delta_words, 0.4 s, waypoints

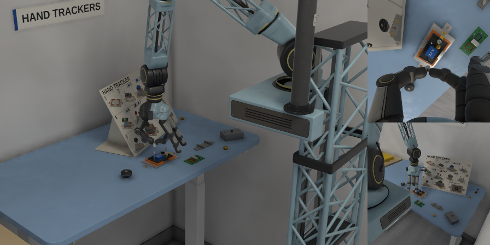R -112 854 1896, -1 100 0, 98 0 -21, 4, tips 0 -17 158, 30 105 172, 0 10 160, -30 98 176. Base. Camera 1791, 0 38 93, 100 0 0

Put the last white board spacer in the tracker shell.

R left 3 down 11 near 1 tipnear 1 close 4t500504497i500504498m500492496r500500500
